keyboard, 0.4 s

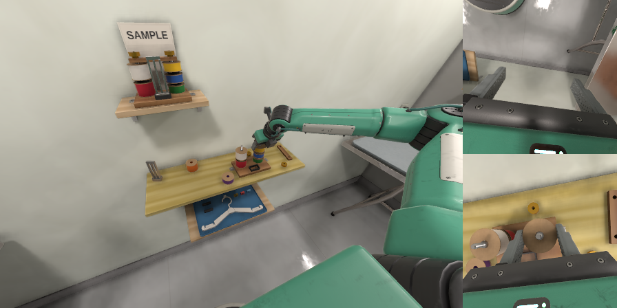R 130 412 577, -18 87 46, 93 1 36, 52. L -520 335 45, 0 100 0, -93 0 -36, 110. Base. Head -21 38. Camera 510, 0 62 78, 100 0 0

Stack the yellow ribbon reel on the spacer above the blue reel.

R> f3 x3
